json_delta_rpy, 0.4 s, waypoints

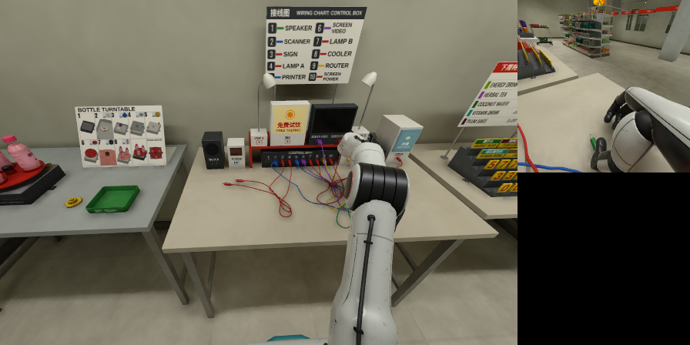R 663 -439 26, 27 -42 -86, -84 -55 0, 22, tips 23 36 155, 24 97 157, 8 62 106, -14 57 94, -30 56 85. Base. Head -3 37. Camera 30 151 622, 80 -4 -60, -5 -100 0

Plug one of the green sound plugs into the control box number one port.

{"arm": {"position": {"x": 23.6, "y": 8.2, "z": -11.5}, "rotation": {"roll": -0.5, "pitch": -0.3, "yaw": -5.4}, "thumb": {"thumb_x": 0.0, "thumb_y": 0.6, "thumb_z": 0.0}, "index": {"index_x": 0.0, "index_y": -0.2, "index_z": 0.0}, "middle": {"middle_x": 0.0, "middle_y": 0.1, "middle_z": 0.0}, "ring": {"ring_x": -0.1, "ring_y": 0.1, "ring_z": 0.4}, "little": {"little_x": 0.3, "little_y": 0.1, "little_z": -0.4}}}
